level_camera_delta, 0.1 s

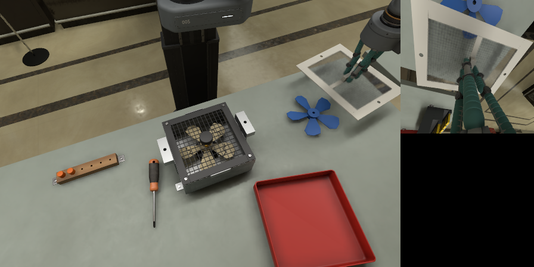R 490 586 557, -1 100 0, -100 -1 0, 22. Base. Camera 687, -4 86 50, 100 4 0

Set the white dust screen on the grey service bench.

R543525519500513499490
